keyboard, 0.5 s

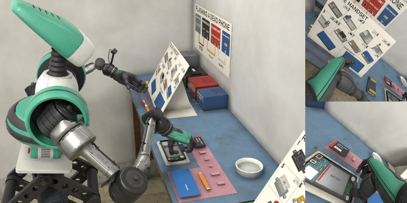R 87 813 1269, 6 100 1, 98 -6 17, 15, tips 17 25 107, 17 68 108, 6 43 74, -10 40 66, -21 39 59. L -101 700 1700, 52 42 -74, -69 -30 -66, 96, tips 15 12 123, 21 -106 124, 4 -106 125, -13 -107 122, -28 -104 102. Base. Camera 842, -2 42 91, 100 4 0

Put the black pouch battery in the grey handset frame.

R> d16 f15 w3 l1
